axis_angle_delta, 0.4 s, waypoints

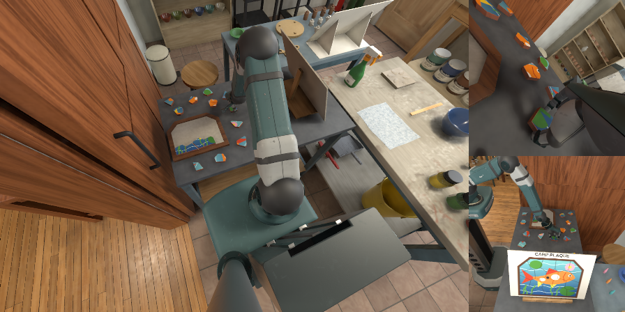R 631 -117 17, 0 -17 -99, 100 0 0, 27, tips 15 17 124, 15 73 126, 7 44 68. Base. Camera -3 148 817, 40 -17 -90, -40 -92 0

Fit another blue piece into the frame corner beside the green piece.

position: -1.6 1.5 2.9; rotation: 0.78 0.60 0.18 1.2; gripper: 1.2; thumb: 0.0 0.4 0.0; index: 0.0 -0.4 -0.1; middle: 0.0 0.0 0.1
base: 0.0 0.0 0.0
